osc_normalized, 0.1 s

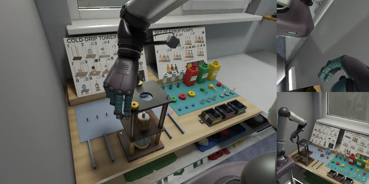R 366 116 1088, 0 0 -100, -79 62 0, 32, tips 11 26 123, 23 73 126, 6 74 125, -10 40 66, -21 38 55. Base. Camera 93 226 1383, 69 -36 -63, -41 -91 6

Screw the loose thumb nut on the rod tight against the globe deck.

[0.005, -0.022, -0.002, 0.000, 0.000, 0.000, 0.21, 0.000, 0.000, 0.000, 0.000, 0.000, 0.000, 0.000, 0.000, 0.000, 0.000, 0.000, 0.000, 0.000, 0.000, 0.000, 0.000, 0.000, 0.000]
